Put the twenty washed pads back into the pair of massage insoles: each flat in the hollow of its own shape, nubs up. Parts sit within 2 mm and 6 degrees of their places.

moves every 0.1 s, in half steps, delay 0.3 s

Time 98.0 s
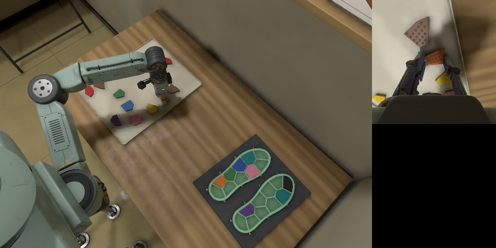C567 R474736385500600500533500406042e389676354

R531460452500518500500
R553472423500530500500
R566488404500538500500e542490512
R573496394499542501500e556490514
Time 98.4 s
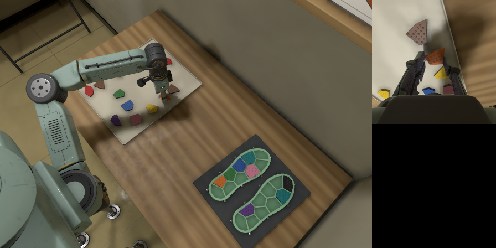C567 R476728382500600500530500405042e391671353

R576500392499542501500e564492516
R578500389499544499500e572496516
R576500392499542499500e578496513
R574500390499542499500e593516518
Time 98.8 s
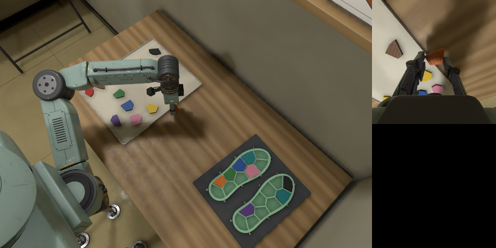C567 R490725361499600500502500400042e402669356

R576500389500544500500e603532519
R576500389499544499500e607524509
R576500389499544499500e613506495
R576500389500542500500e615498485
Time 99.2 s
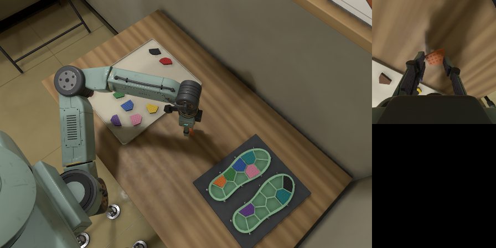C567 R504725341500600500475500403042e416669358

R576502392500542500500e616498475
R574502393499542499500e613500467
R576500392499542499500e612504460
R576498392499542499500e612502448
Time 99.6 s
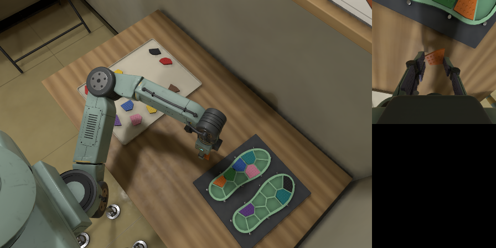C567 R522725315499600501443500418042e446671356

R576500392499542499500e608506441
R574500393499542499500e601506434
R573500394499542499500e597508427
R566502407500536497500e582510430
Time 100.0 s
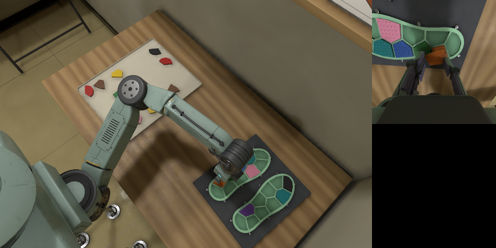C567 R536725295499600500423499436042e464672349

R556506420500532497500e567512437
R547510434500526497500e553512445
R537514452499520499500e537510458
R523516469499512499500e523510475
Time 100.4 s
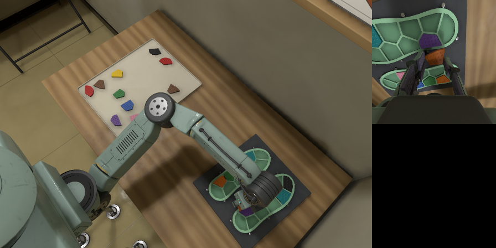C567 R552725271499600500407499464042e488674330

R513514485499506499500
R507508493
R504502499500502500500
hold
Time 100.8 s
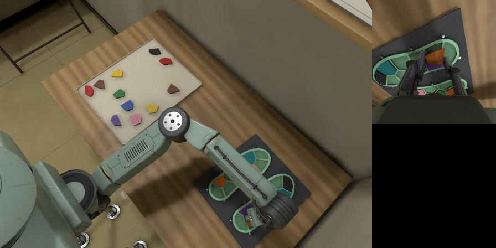C567 R558728262499600500403499476042e494676324

hold
hold
hold
R499506499
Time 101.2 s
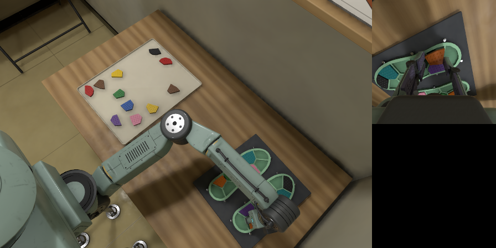C567 R559729261500600500402500478042e495676323

R499510499
R500514500
R500514500
R499514501
R499512501
hold
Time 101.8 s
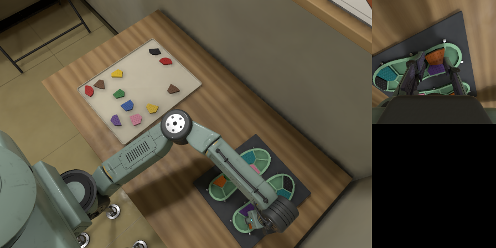C567 R559731261500600500402500478042e495677323

R500504500
hold
hold
hold
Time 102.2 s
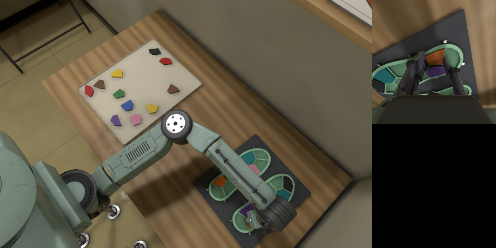C567 R559733261500600500402500478042e495679324

R500502500500500500510
R500502500500500500506
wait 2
R500498500
R500492500
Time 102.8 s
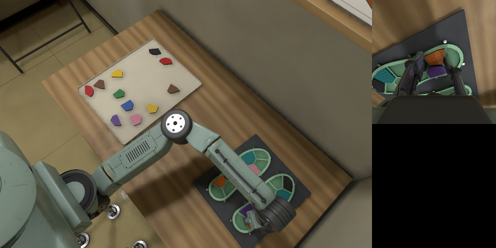C567 R559733261500600500402500478048e495679324

R497482503500498500500
R489470508500496500500
R467468527500490500500e472476528
R437476548500482500500e446474556
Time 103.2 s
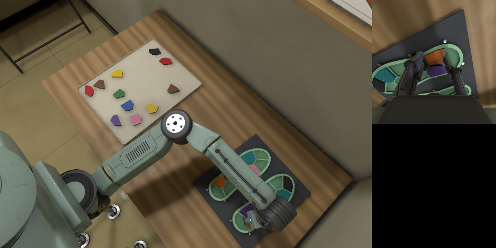C567 R559732261500600500402500478048e495678324

R412486567500472500510e422478577
R396496577500468500500e405486586
R389500584500466503500e392488584
R389500584500466503500e385492577
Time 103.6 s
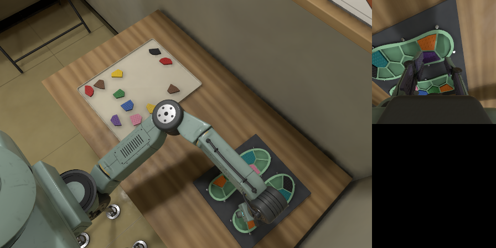C567 R547726270501600500406501466048e484673334

R389500584500466503500e377494569
R391500583500466503500e370498559
R386500584500464503500e360502551
R388500583500466503500e357510540
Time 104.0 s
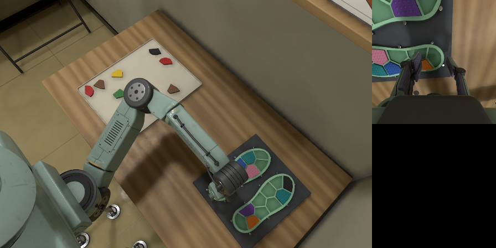C567 R524726287501600500417501444058e460671351

R389500584500466503500e346510529
R388500586500466503500e340516515
R388500586500464503500e336522502
R389500584500466503500e340528486
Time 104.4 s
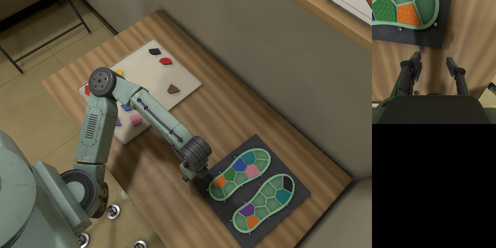C567 R501726304501600500433501425058e430673360

R391500583500466503500e345528471
R391500583500466503500e349534458
R389500584501466501500e349510433
R388500586501466501500e358498416
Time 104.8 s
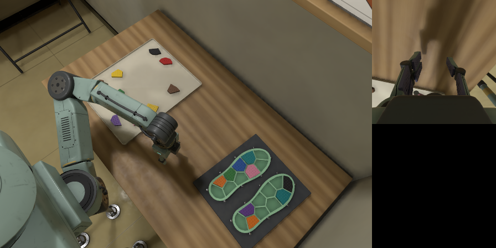C567 R478726322501600500454500411058e396679357

R388500583500466503500e379508414
R389502584499466501500e392496405
R393506583500466500500e411490405
R402508574501470501500e433502423
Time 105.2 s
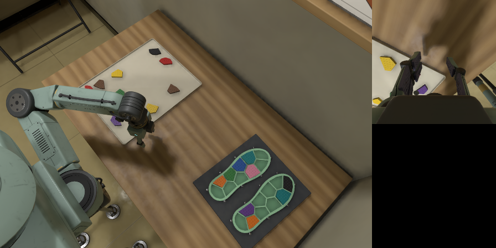C567 R455726339500600500477500403058e366682342

R419516560501476501500e454522447
R437520548501480501500e469520463
R459520532501486501500
R479512518
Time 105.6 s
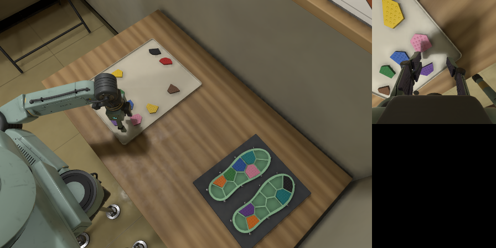C567 R435728354501600499498499400058e351683325

R491508508501498501500
R497502503
hold
hold
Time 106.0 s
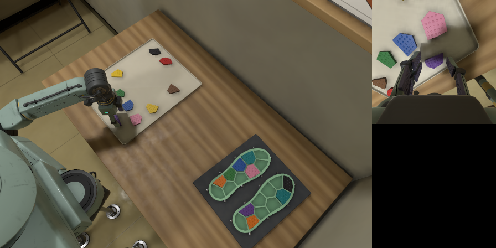C567 R429731359500600500505500400058e348686322

R500500500
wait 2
R500508500
R500516500
R500520500
R500520500
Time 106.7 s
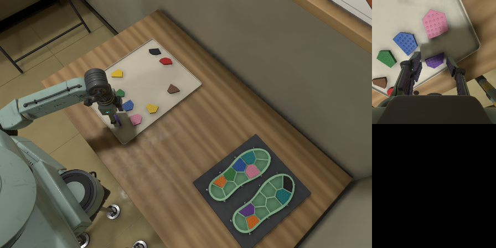C567 R429732359500600500505500400058e348686322

R499516499
R500508500
hold
hold
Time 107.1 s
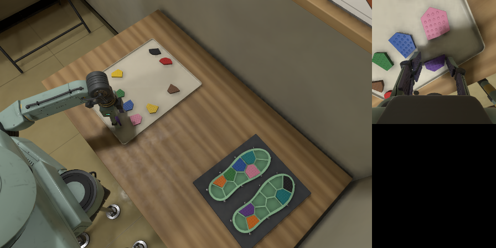C567 R429736359500600500505500400058e348688322

R500500500500500500484
hold
hold
hold
hold
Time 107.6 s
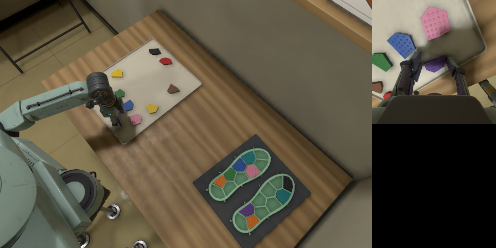C567 R429736359500600500505500400058e348688322

hold
hold
R500500500500500500490
hold
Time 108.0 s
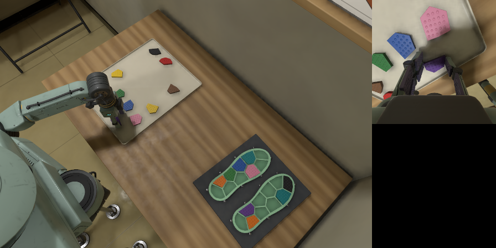C567 R429736359500600500505500400050e348688322

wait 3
R500490500
R501478499
R509462494500502500500e506476503
R520454486500506500500e517466511
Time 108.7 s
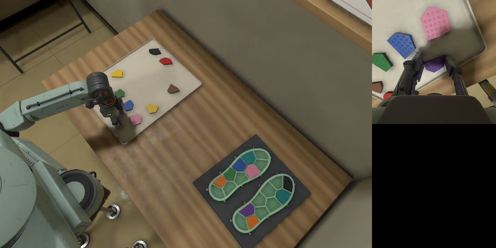C567 R429736359500600500505500400050e348688322

R547460471500516500500e528468528
R575474451500526500500e542474548
R597488438499532501500e559472565
R606496431499536501500e574472575
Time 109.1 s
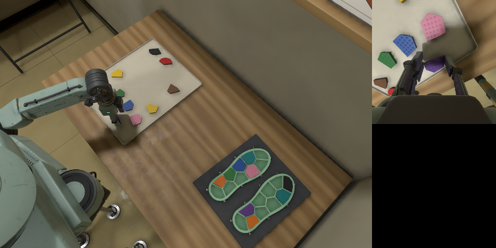C567 R431729358500600500503500400050e349684323

R609500429499538499500e590474577
R611500427499538499500e603474576
R611500427499536499500e614472570
R612502429499536499500e624474563
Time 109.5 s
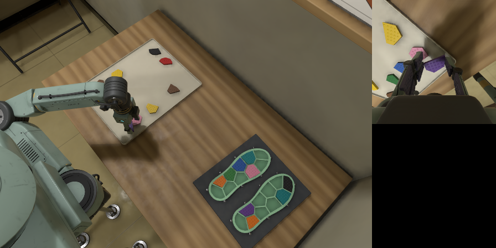C567 R449725346499600500481500402050e361677336

R614502427499538499500e637476556
R612500429499538499500e641478543
R614500427500538497500e652508543
R612500429500536497500e657522533
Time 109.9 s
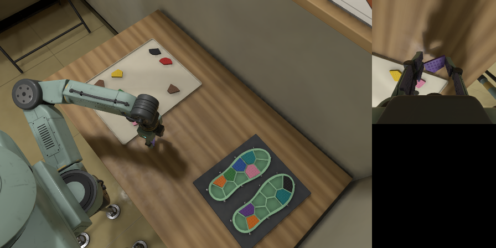C567 R472725331499600500456500410050e385671350

R611502430499536499500e653512512
R612500429499536499500e646498494
R612500429500536497500e639498481
R612500429500536497500e635502471
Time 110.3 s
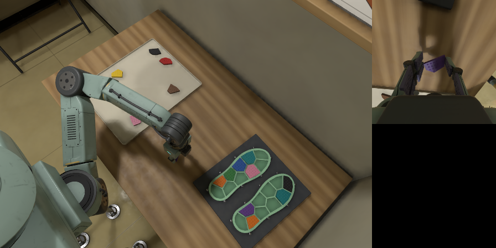C567 R498725314499600500431500428050e426670359

R604502434500536497500e620504463
R597502438500534497500e608506458
R585506447499528499500e589508460
R570510457499522499500
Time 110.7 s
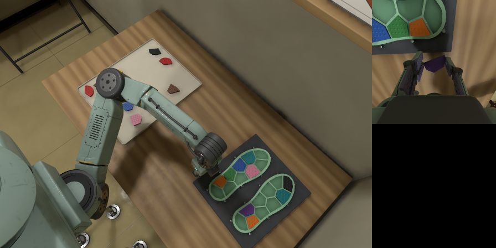C567 R519725300499600500416499446050e448670355

R550516471500516497500
R534518480500510497500
R521514490500506497500
R510508496
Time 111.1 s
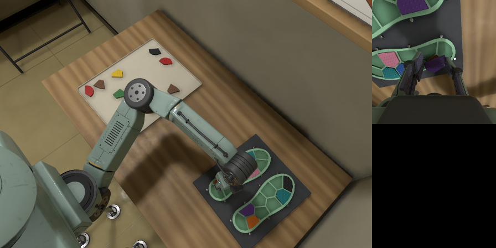C567 R537726288499600500406499465050e468672346

R503502500500502500500
hold
R501500501500500500500
hold
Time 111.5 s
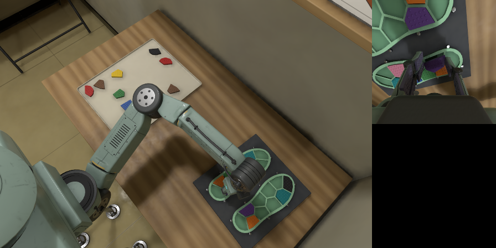C567 R542729285500600500405500470050e473674344

R500500500
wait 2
R500506500
R500512500
R500514500
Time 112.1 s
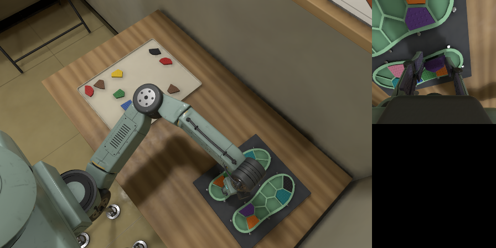C567 R542729285500600500405500470050e473674344

R499514499
R499514499
R500512500e500500500
R500508500e500498500
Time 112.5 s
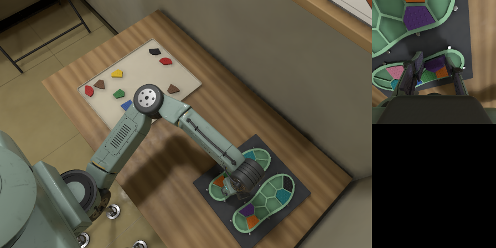C567 R542732285500600500405500470050e473675344

Re500498500
R500504500
hold
hold
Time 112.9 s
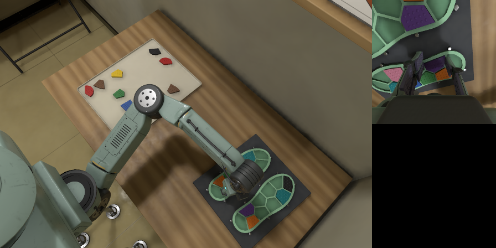C567 R542733285500600500405500470050e473675344

R501504501500502500510
R501504501500502500506
R500504500500500500500
R500502500
R500498500
R500492500
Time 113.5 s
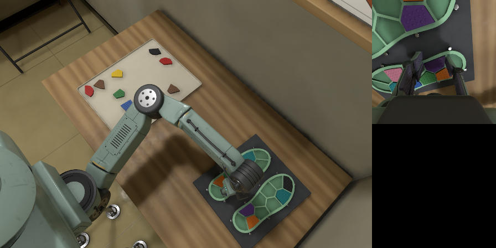C567 R542733285500600500404500471056e473676344

R497480503500498500500
R490470510500494500500
R470468527500484500500e463478517
R445476552500472500500e432478534
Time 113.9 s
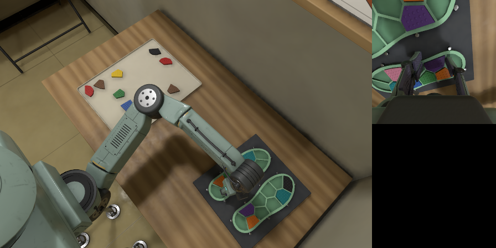C567 R541732285500600500405500470056e473675344

R423486570500462500494e404482545
R410496583499454501500e385492549
R402500588499450501500e374494543
R400500590500450503500e368494535
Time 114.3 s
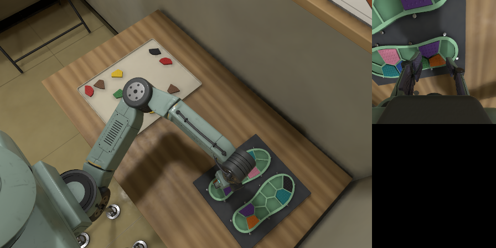C567 R531726295501600500412501453056e460671351

R400500590501448501500e363494523
R400500590501448501500e361498513
R402500588500450503500e364502502
R402500591499450501500e364506491
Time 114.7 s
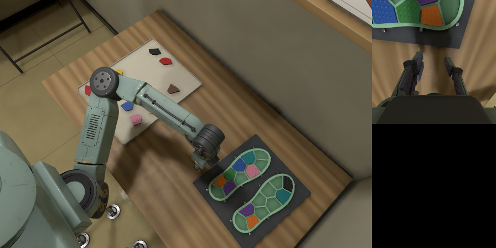C567 R511726313501600500434501425050e432670358

R403500590499450501500e369508481
R400500590500448503500e374508472
R403500587500450503500e384508465
R402502591501448501500e390506457
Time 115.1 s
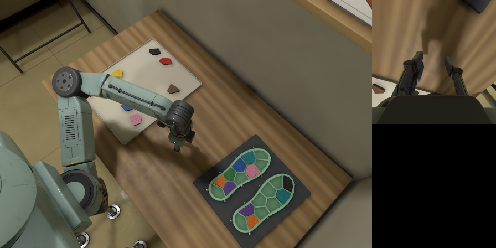C567 R491726332501600500466500406050e403671357

R403500590501450501500e401508454
R402500591501450501500e413508451
R402500588501450501500e424508451
R402500588501450501500e434508453
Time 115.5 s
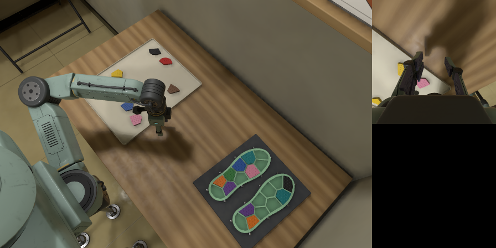C567 R473726348501600500497500400050e385673351

R402500588501450501500e445506456
R405502589500450500500e456504462
R409504584500452500500e466502469
R413510580501456501500e473506476
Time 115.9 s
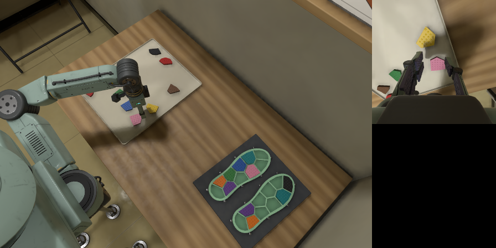C567 R450726369501600500537500407050e365675338

R430516563501464501500e485504484
R447522549500472503500e489508491
R467518532501484501500
R483512517501492501500
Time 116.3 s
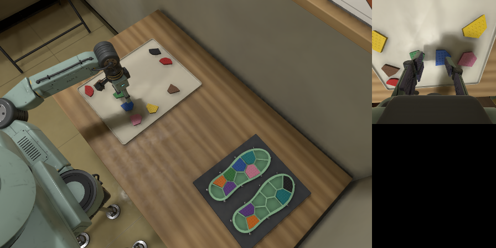C567 R433728384501600500562499422050e360676334

R493506507501496501500
hold
hold
hold
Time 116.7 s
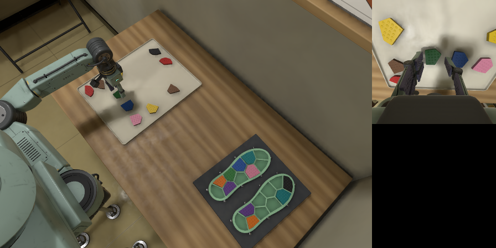C567 R427731390500600500571500429050e358678333

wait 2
R500508500
R500516500
R500520500
R500520500
R500516500
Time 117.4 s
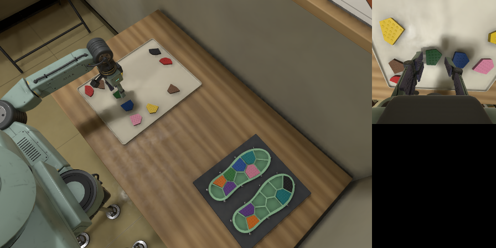C567 R427731390500600500571500429050e358678333

hold
R500502500
R500500500500500500484
hold
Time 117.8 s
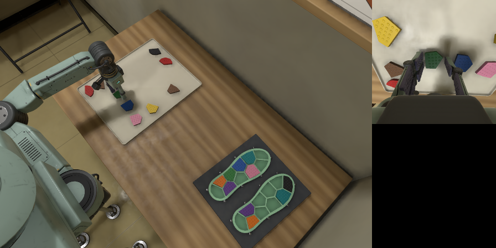C567 R427736390500600500571500429050e357681333

hold
hold
hold
hold
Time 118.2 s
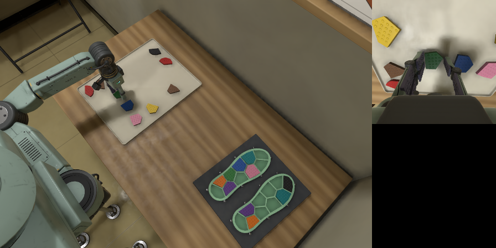C567 R427736390500600500571500429042e357681333

hold
R500500500500500500490
hold
hold
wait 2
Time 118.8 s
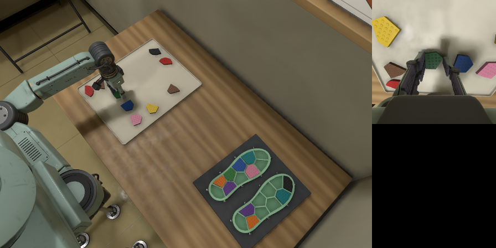C567 R427736390500600500571500429041e357681333

R500490500
R501478499500502500500
R507462493500506500500e506478497
R520454483500514500500e510470499
R547460459500530500500
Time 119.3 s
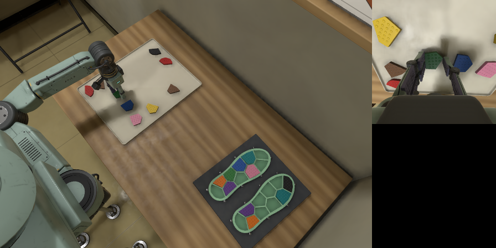C567 R427734390500600500571500429041e358680333

R573472437500550500500
R591488421500562500500e528500528
R600496413499568499500e538498536
R604500409497572500500e549498544
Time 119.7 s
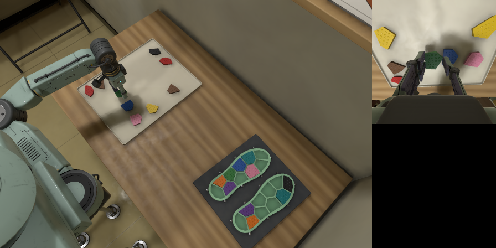C567 R434726384500600500558500419041e359676333

R604500409499572499500e562498548
R608502407499574499500e573502554
R604500409499570499500e582502554
R604500409499572499500e597504556
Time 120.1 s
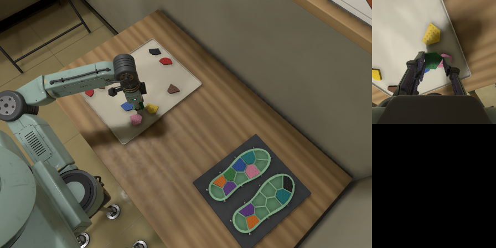C567 R458725363499600500505500400041e370675343

R605500407499572499500e610500552
R605500410499572499500e620498545
R607500409499572499500e630498538
R604500409499570499500e634500528
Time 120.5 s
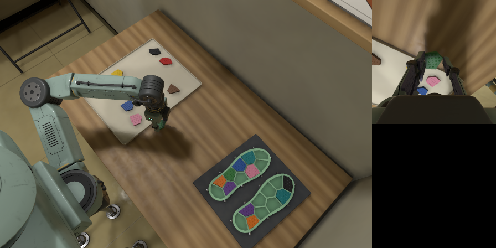C567 R476725346500600500460500408041e385675352

R605500407499572499500e644504518
R605502407500572500500e646502505
R607502409499572499500e649504491
R604500412500570497500e640506480
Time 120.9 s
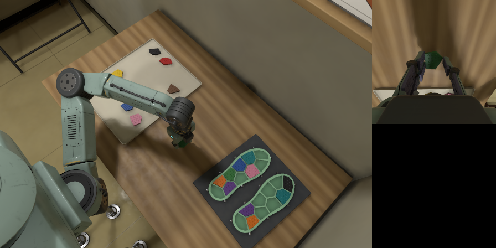C567 R501725325499600500416499446041e419674360

R604500412500570497500e636510470
R605500410500572497500e635510457
R607500409499572499500e629510446
R608500407499572499500e625514436
